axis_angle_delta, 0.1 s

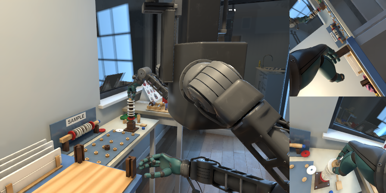R 207 -691 240, 13 5 -99, 50 -87 2, 14, tips 15 28 124, 15 69 125, 7 45 62, -11 43 56. L 188 42 129, 97 23 -2, -23 97 -1, 45, tips 15 -17 124, 24 -77 126, 7 -77 125, -10 -40 66. Base. Camera 262 689 557, -11 -97 -22, -99 11 0

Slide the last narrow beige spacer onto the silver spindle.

right position: 0.0 0.0 0.0; gripper: 1.3; thumb: 0.0 -0.1 0.0; index: 0.0 0.1 0.0; middle: 0.0 0.0 0.0; ring: 0.0 0.0 0.0
left position: 0.0 0.0 0.0; gripper: 4.5; thumb: 0.0 0.0 0.0; index: 0.0 0.0 0.0; middle: 0.0 0.0 0.0; ring: 0.0 0.0 0.0
base: 0.0 0.0 0.0
